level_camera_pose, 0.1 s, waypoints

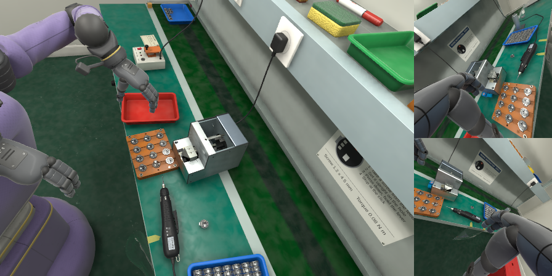R -245 456 226, 0 100 0, 98 0 -21, 83, tips 17 -11 104, 26 92 107, 7 92 107. L -127 490 500, 1 100 -1, -98 1 20, 82, tips 17 8 105, 26 -89 107, 7 -89 107. Camera 676, 11 77 62, 99 -15 0
R439614306500600500598500479083t500500500i500500500m500500500 L468623375501600499402501520082t500500500i500500500m500500500

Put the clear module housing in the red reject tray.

L469623374501600499402501520064t500491500i500509500m500509500
